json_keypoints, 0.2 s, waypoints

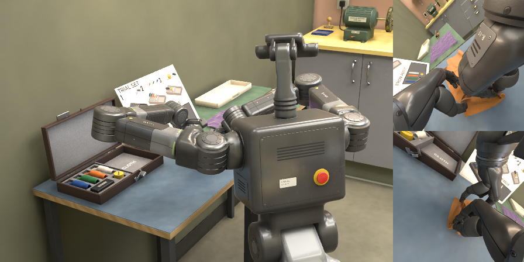R 414 110 21, 0 -1 -100, 87 50 0, 0, tips 15 41 125, 21 53 126, 4 49 125, -13 47 122, -28 49 109. L 493 140 34, 2 -2 -100, -67 74 -3, 44, tips 15 -17 124, 23 -77 125, 6 -77 125, -10 -40 66, -21 -39 60. Base. Camera -1264 649 862, 89 -26 -37, -29 -96 -2
{"right": {"points": [413.8, 110.6, 140.9, 405.6, 104.8, 20.9, 423.0, 114.8, 20.9], "thumb": [15.2, 41.5, 124.9], "index": [21.4, 52.6, 126.2], "middle": [3.6, 49.0, 125.4], "ring": [-12.8, 47.2, 122.0], "little": [-27.6, 48.9, 109.3]}, "left": {"points": [490.3, 142.3, 154.2, 471.0, 163.9, 33.4, 514.3, 116.2, 35.1], "thumb": [14.8, -17.2, 124.5], "index": [23.2, -76.8, 125.4], "middle": [6.4, -76.6, 125.4], "ring": [-9.8, -39.8, 65.9], "little": [-21.4, -39.4, 59.7]}, "base": [0.0, 0.0, 0.000]}

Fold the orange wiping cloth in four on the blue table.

{"right": {"points": [413.6, 110.8, 140.9, 405.4, 105.0, 20.9, 422.7, 115.0, 20.9], "thumb": [20.8, 83.9, 99.6], "index": [18.6, 27.4, 113.5], "middle": [4.7, 38.5, 119.0], "ring": [-12.8, 47.9, 121.9]}, "left": {"points": [483.9, 148.4, 154.2, 470.3, 163.6, 33.7, 502.0, 128.7, 34.9], "thumb": [14.8, -24.0, 123.6], "index": [23.2, -71.8, 124.4], "middle": [6.3, -71.4, 124.4], "ring": [-9.9, -39.8, 65.9], "little": [-20.8, -38.6, 59.5]}, "base": [-0.4, 0.3, 0.000]}
